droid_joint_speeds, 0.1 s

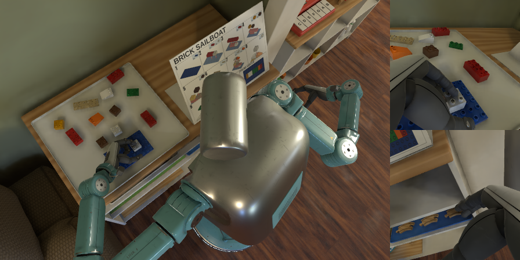R joints -53 -2 83 113 121 -92 -5, 77 -421 738, 26 79 -55, 76 -52 -40, 96, tips 15 -12 123, 21 106 124, 4 106 125. L joints 3 95 11 134 127 -34 20, 427 179 827, -36 -69 -63, -92 39 10, 25, tips 15 -19 124, 14 -76 125, 6 -44 74. Torso joints 77. Base. Camera 118 315 1823, 18 -31 -93, -78 -63 6

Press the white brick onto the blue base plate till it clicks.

[0.00, -0.01, 0.00, 0.02, 0.00, 0.00, 0.00, 0.00, 0.000, 0.000, 0.000, 0.000, 0.000, 0.000, 0.000, 0.000, 0.000, 0.83, -0.69, -0.16, 0.04, -0.66, -0.74, 0.88, 0.70, 0.000, 0.000, 0.000, 0.009, -0.012, 0.001, 0.000, 0.000, 0.000, 0.001, 0.000, 0.000, 0.00]
